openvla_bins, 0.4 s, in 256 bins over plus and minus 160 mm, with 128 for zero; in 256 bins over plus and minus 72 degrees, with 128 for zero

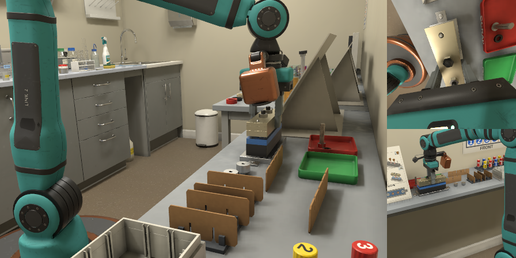R 167 -18 768, 4 97 24, 91 7 -42, 44. Camera 244, -4 -97 -24

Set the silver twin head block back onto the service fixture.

128 131 129 128 128 128 79
